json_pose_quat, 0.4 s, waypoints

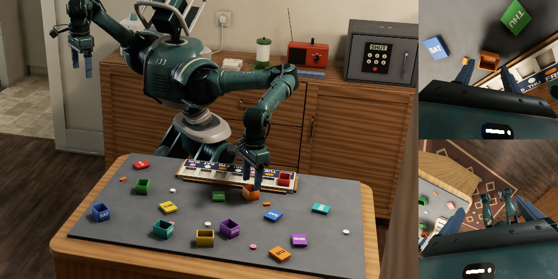R 415 31 296, 0 0 -100, 0 -100 0, 110. L 127 647 70, 0 0 -100, -12 -99 0, 58. Base. Camera 1060 1808 905, -50 -75 -43, -84 54 3
{"right": {"position": [0.415, 0.031, 0.296], "rotation": [0.000, -1.000, 0.000, 0.000], "gripper": 0.110}, "left": {"position": [0.127, 0.647, 0.070], "rotation": [0.002, -0.998, 0.060, 0.002], "gripper": 0.058}, "base": [0.000, 0.000, 0.000]}

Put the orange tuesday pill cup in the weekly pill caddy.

{"left": {"position": [0.126, 0.647, 0.041], "rotation": [-0.001, -0.998, 0.060, 0.006]}}
